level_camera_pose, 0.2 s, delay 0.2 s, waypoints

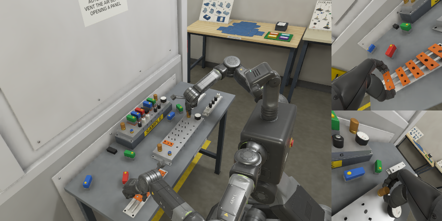R 91 904 1192, 0 100 0, 6 0 100, 14, tips 7 32 123, 24 61 124, 5 61 124, -10 43 56, -22 42 51. L -178 927 629, 0 100 0, 85 0 -53, 54, tips 16 -12 124, 24 -81 125, 6 -81 125, -10 -43 56, -22 -42 50. Base. Camera 970, -3 60 80, 100 6 0
R523726548500600500506500600014t500500500i500500500m500500500r500500500l500500500 L455732407500600500585500447054t500500500i500500500m500500500r500500500l500500500 B500500500

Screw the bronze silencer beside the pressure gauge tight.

R523726548500600500506500600001t505506499i499498499m500497499l501499501 L455732407500600500585500447039t500487499i500507500m500506499l501501501
